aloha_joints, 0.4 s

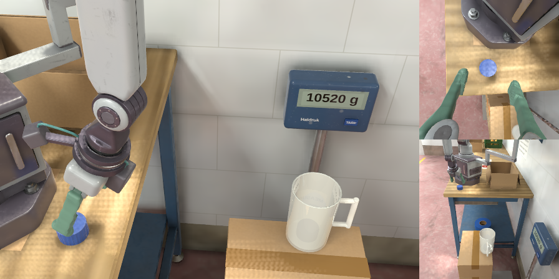R joints -30 49 135 0 21 0, 182 104 967, -36 -21 -91, -50 87 0, 80. Camera 630 -30 1458, -58 48 -66, 64 77 0
[-0.520, 0.849, 2.355, -0.002, 0.369, 0.003, 0.80]

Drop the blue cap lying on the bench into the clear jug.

[-0.513, 0.979, 2.368, -0.002, 0.226, 0.005, 0.80]
